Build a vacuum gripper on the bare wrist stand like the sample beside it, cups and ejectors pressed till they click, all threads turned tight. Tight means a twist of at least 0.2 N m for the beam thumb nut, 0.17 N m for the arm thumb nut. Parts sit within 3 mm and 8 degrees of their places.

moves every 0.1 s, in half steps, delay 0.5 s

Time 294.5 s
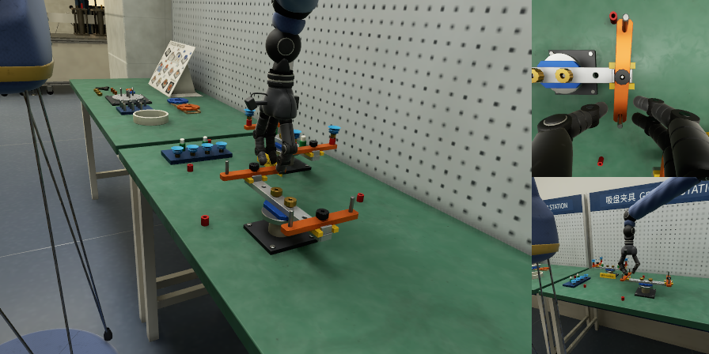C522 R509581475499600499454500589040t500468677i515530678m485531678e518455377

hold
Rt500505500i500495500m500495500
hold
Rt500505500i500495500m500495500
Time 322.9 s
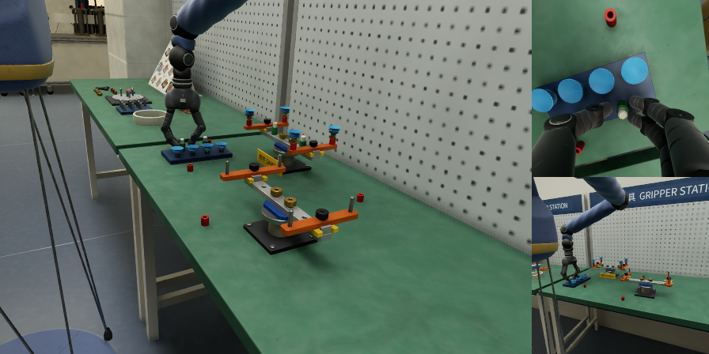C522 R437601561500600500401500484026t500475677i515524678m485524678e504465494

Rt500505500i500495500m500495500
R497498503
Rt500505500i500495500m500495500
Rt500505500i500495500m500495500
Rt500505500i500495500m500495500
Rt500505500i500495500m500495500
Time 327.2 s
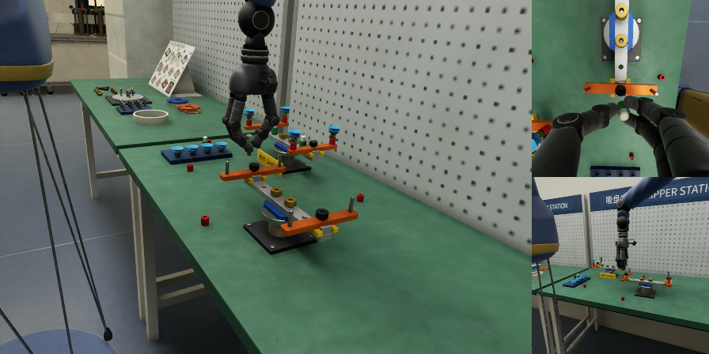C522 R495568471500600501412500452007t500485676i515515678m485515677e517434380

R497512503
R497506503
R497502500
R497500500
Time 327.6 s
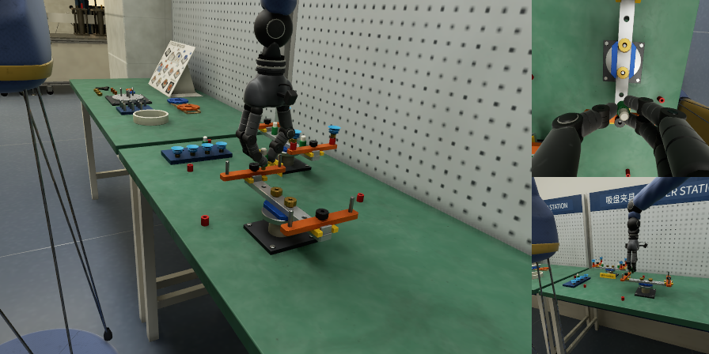C522 R503572459500600500414500449007t500485676i515515678m485514677e511440363

hold
hold
hold
R496498501
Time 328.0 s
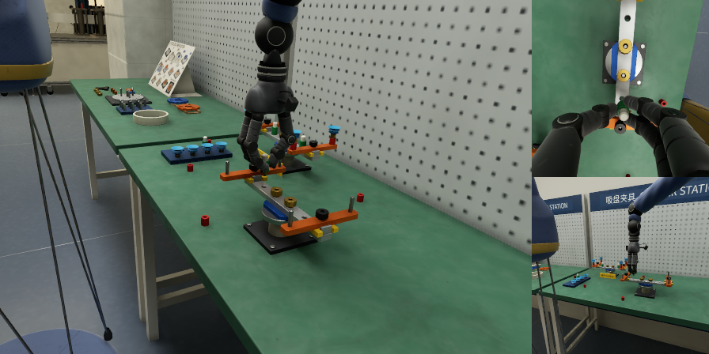C522 R503575459500600500414500449007t500485676i515514677m485514677e512442362

hold
hold
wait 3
R497496503
hold
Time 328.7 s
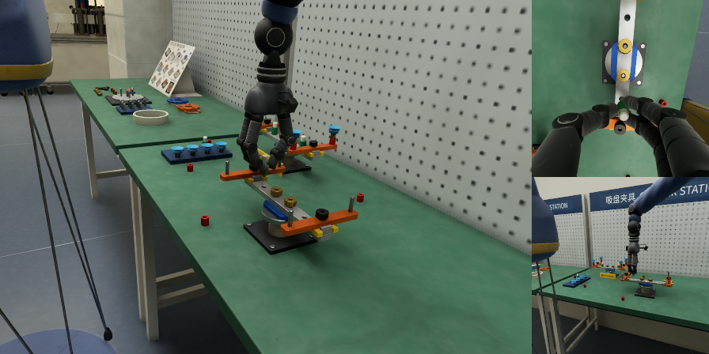C522 R503575458500600500414500449007t500485676i515514677m485514677e512443362

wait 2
R499514501498500504500
R501528501498500507500
R501530501
R499520501499500501500
R496514501
R497508500
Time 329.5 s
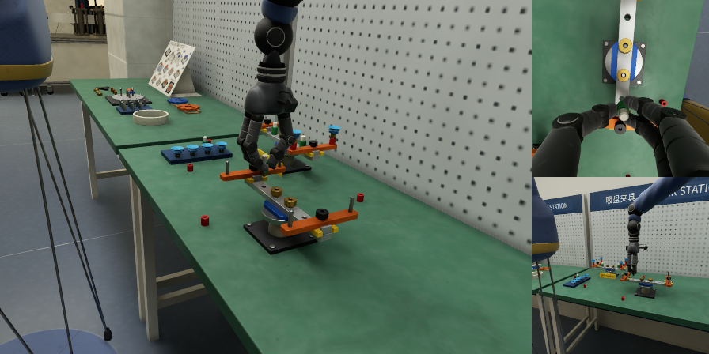C522 R503576459500600500414500449007t500485676i515514677m485514677e512442362

R497504500
R497502500
hold
hold
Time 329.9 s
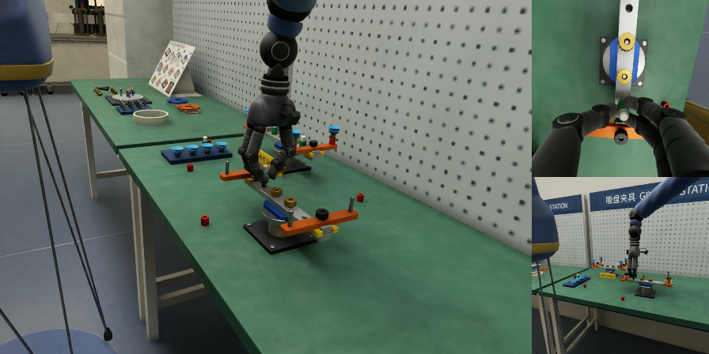C522 R504582459497600499414496449007t500485676i515514677m485514677e513446365

hold
R497500500t500513494i500490496m500489496
R497506500t500523489i500482493m500482492
R497510500t500527486i500478490m500478490
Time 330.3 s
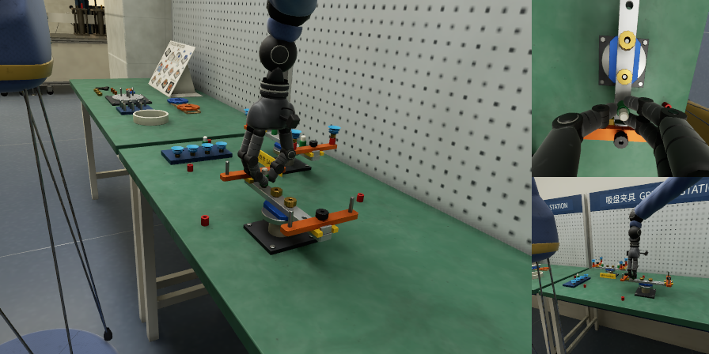C522 R504583459497600499414496449007t500485676i515514677m485514677e513447365

R499512501
R497518500t500526486
R497524500t500526486e499526493
R494526500e497534489
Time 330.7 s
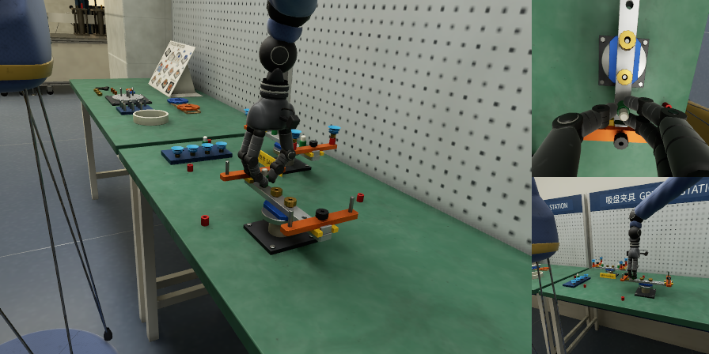C522 R504584459497600499414497449006t500486676i515514677m485514677e513447365

R496528498e497538491
R496530498
R494526500
R493518498
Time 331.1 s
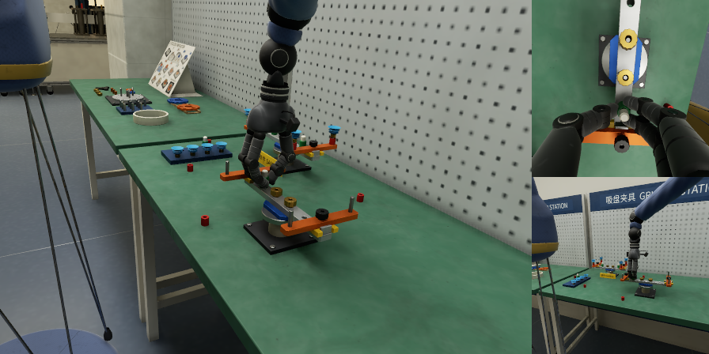C522 R504585459497600499414497449004t500487675i515513677m485513676e514448366

R493510498
R493504498
R493500498
R493498498
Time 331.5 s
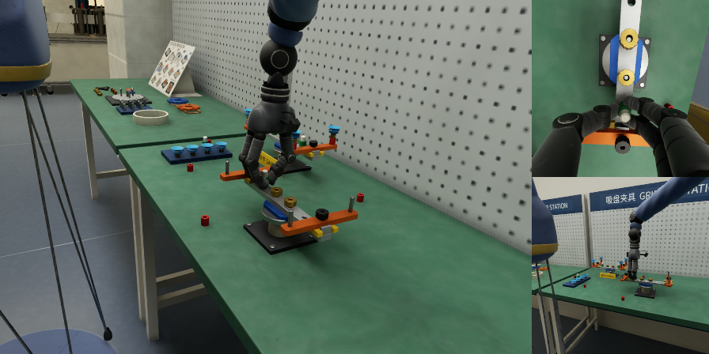C522 R504585459497600498414497449003t500488674i515514676m485513676e513452364

hold
R494500500
hold
Rt500523488i500480492m500481492
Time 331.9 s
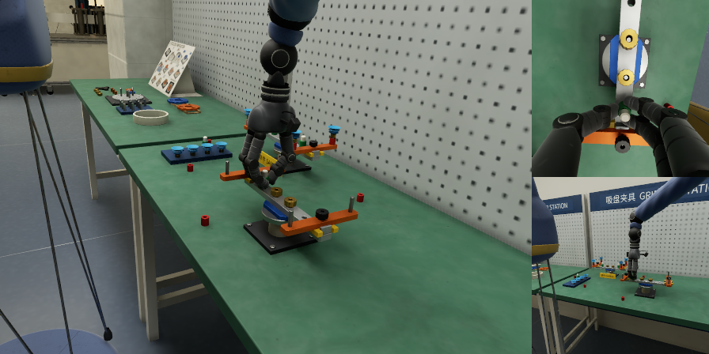C522 R504585459497600499414496449003t500488674i515514676m485513677e513452364

R494496500t500518491i500484494m500486494
R494492500t500513494i500488496m500490496
R494490500t500508497i500493498m500494498
R494486500t500506498i500495498m500496498
Rt500504499i500496499m500497499
Rt500504499i500497499m500498499
R497488500t500503498i500498499m500499499
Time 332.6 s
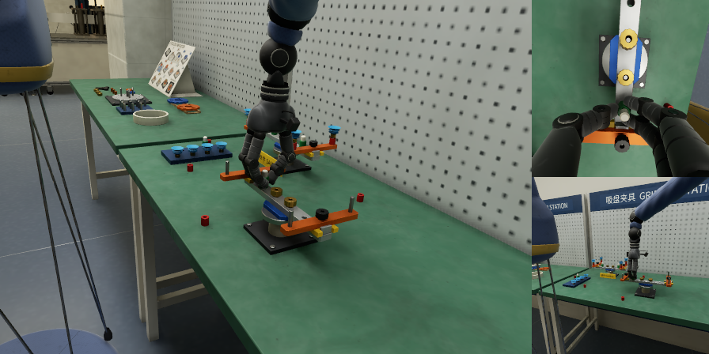C522 R504585459497600499414497449004t500487675i515514677m485513677e513452364

Rt500503498
Ri500499499
Rt500503499i500499500m500498499
Rt500502500m500499500
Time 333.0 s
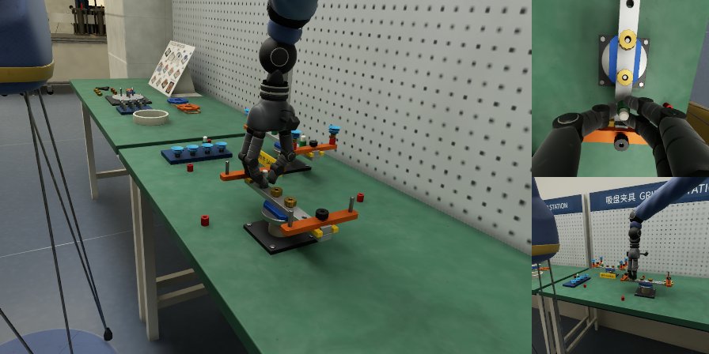C522 R504584459497600499414497449007t500485676i515515678m485514678e513451363

Rt500501500i500499500
Rt500499500i500500499m500501500
R496496501t500498500i500502500m500502500
R496490501t500496500i500504500m500503500
R497470503501500499500t500496500i500505500m500504500
R496450507t500494500i500506500m500506500e493476487
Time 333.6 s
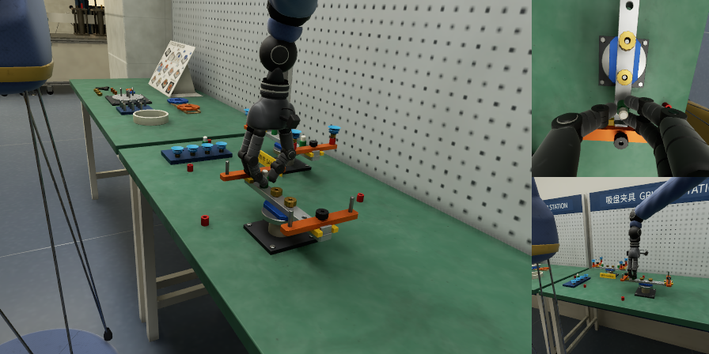C522 R504583459497600499414497449009t500484677i515515678m485515678e513451363

R482446534500502497500e508472520
R467456567500502497500e524478560
R455476595500502497500e536486596
R449492612500504497500e539496620
R446502618500504497500e536506631
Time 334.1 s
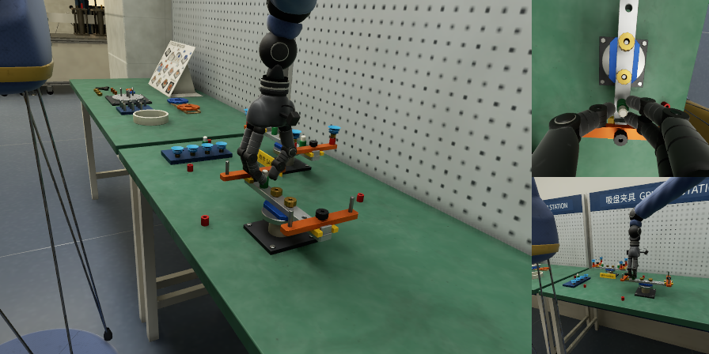C522 R504581459497600499414497449016t500480677i515519678m485518678e512450362

R446508615500504500500e529512627
R445510613501504501500e521516626
R444512615503504500500e514518628
R445512613501504499500e507522629
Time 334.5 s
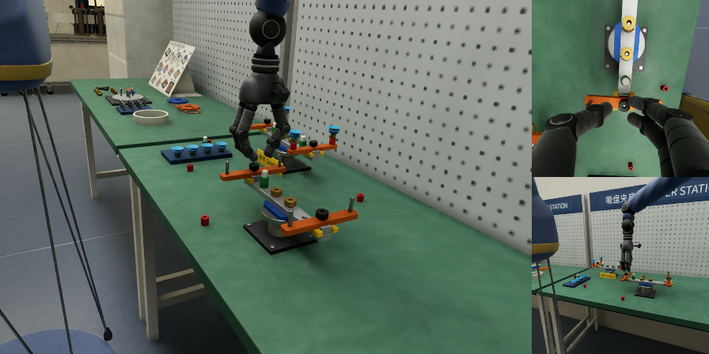C522 R498572471499600500413499450025t500476677i515523678m485523678e517444375

R446512615e501518626
R446512615500504500500e494520624
R446512615e487524623
R445512613503504500500e479522620
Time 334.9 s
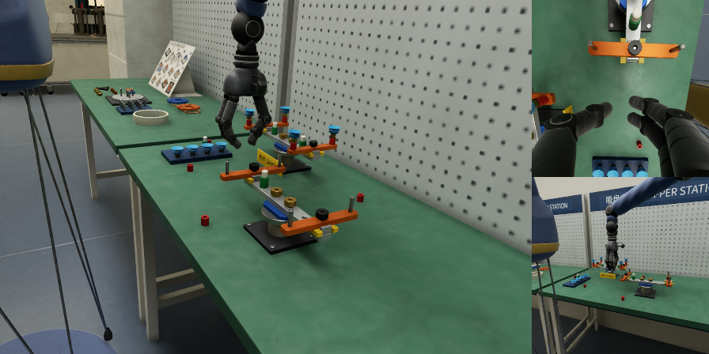C522 R487574497500600499412500453025t500475677i515523678m485523678e524445406

R446512615503504500500
R445514613
R446512612501504499500
R451510605e464518601
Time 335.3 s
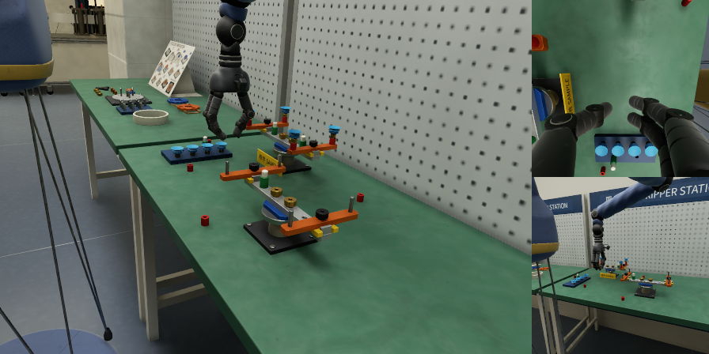C522 R476577522500600499410500456025t500475677i515523678m485523678e524449437

R455510592501502499500e463516588
R464506576503502500500e470514567
R473506556503502500500
R484510529
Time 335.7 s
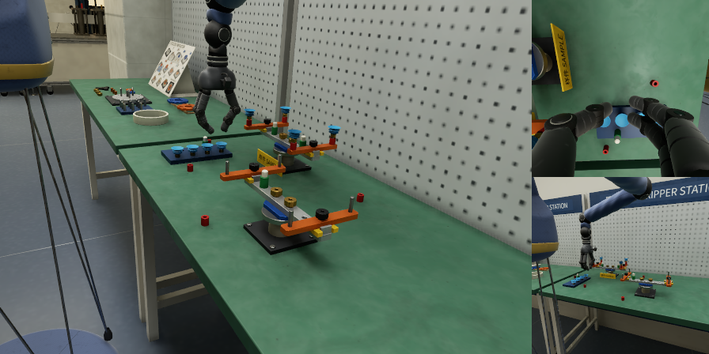C522 R464581547500600499409499458025t500475677i515523678m485523678e518454464

R494514508
R497512500
R499508499
R497504500
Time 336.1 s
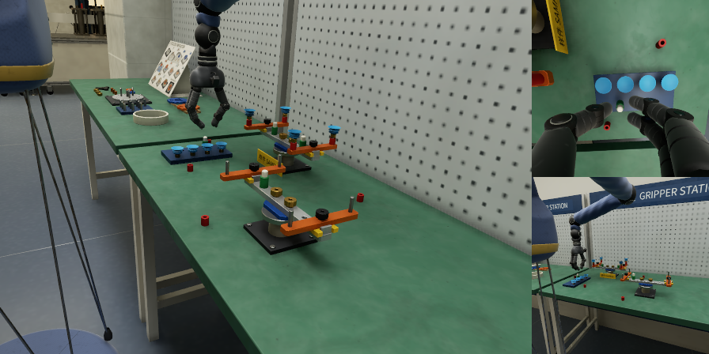C522 R455583567500600499408500460025t500475677i515523678m485523678e509457484

R497502503
hold
hold
hold
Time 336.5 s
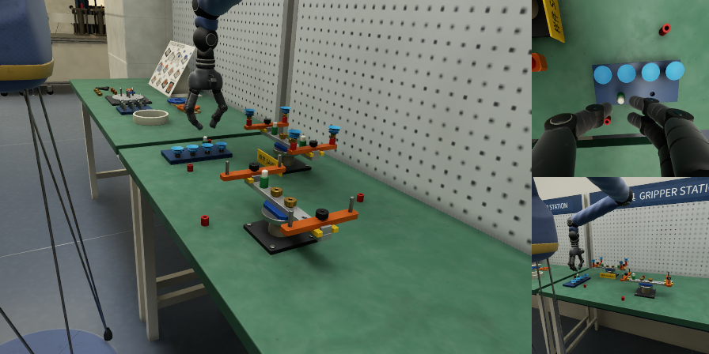C522 R453586571500600500408500460025t500475677i515523678m485523678e508460488

R500522500
R501546501
R500552503
R497546503
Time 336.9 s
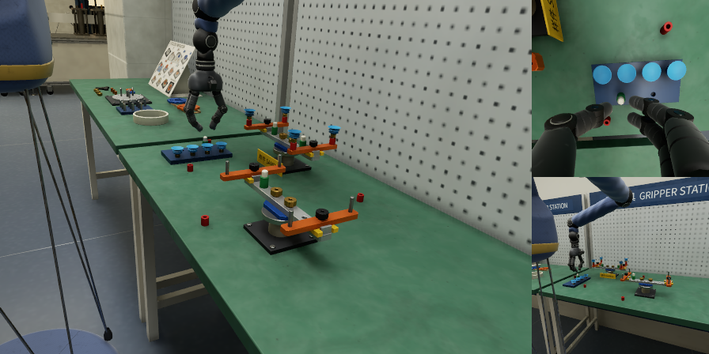C522 R453587571500600500408500460025t500475677i515523678m485523678e508460488

R497536500
R497524500
R497512500
R497504500
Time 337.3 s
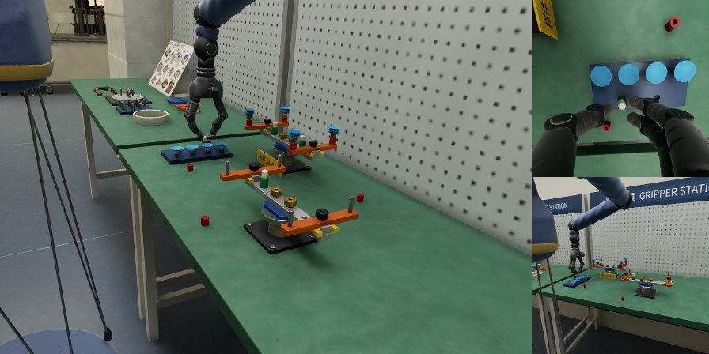C522 R454594571500600500408500460025t500475677i515523678m485523678e507464488

R499500501
hold
hold
hold
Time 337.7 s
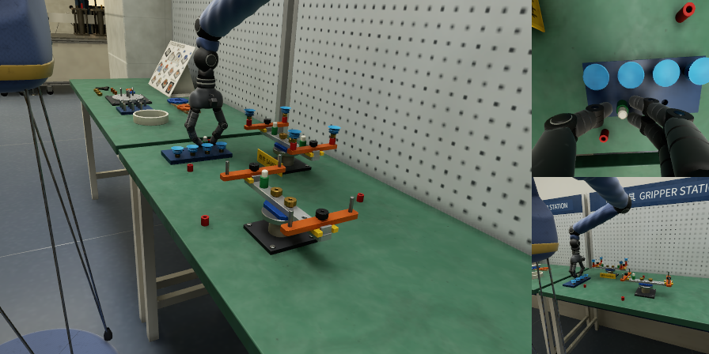C522 R454601572500600500408500460025t500475677i515523678m485523678e506470489

Rt500505500i500495500m500494500
hold
Rt500505500i500495500m500494500
Rt500505500i500495500m500494500
Rt500505500i500495500m500494500
Rt500505500i500495500m500494500
